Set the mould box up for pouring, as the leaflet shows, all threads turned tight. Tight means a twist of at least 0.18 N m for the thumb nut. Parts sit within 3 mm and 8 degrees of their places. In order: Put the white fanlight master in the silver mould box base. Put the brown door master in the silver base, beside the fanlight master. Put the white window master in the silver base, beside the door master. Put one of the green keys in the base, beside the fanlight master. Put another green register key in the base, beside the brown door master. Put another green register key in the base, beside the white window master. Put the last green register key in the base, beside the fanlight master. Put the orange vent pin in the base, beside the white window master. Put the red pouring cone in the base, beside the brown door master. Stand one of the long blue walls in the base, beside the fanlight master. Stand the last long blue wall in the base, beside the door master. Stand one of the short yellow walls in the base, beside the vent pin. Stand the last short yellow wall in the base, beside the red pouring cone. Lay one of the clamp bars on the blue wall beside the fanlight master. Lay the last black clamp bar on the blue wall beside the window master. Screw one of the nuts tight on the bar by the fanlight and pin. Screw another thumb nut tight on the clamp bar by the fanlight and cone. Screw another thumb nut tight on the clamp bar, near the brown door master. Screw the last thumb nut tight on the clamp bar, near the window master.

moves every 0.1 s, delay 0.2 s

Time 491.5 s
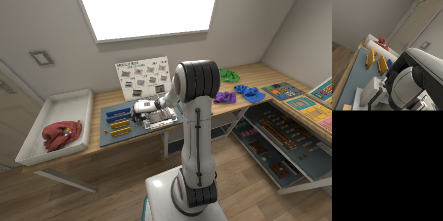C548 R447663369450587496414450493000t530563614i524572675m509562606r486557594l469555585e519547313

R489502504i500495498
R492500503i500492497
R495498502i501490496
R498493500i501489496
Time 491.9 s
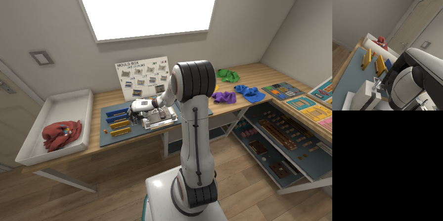C548 R442663372451587495413450493000t530563614i525570674m509562606r486557594l469555585e518548315

R500488499i501489495
R501479499i499501500
R500472499500500499500i496515506
R499469499501500492500i497512506
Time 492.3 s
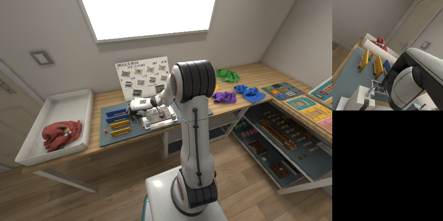C548 R441659372451587496413451493000t530563614i527557669m509562606r486557594l469555585e518546311

R497470498501499485500i498505503
R496474498501499481500i499500500
R496480499502500479500
R496482499502500479500i499500500
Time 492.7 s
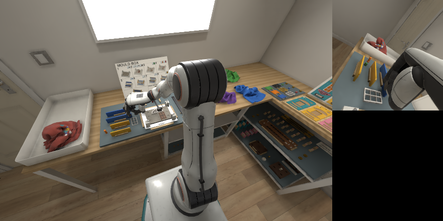C548 R441648372464593496407464492000t530563614i524570675m509562606r486557594l469555585e518541300

R497484499502500481500
R498487500502501485500
R498490499501501489500
R499495499501500494500
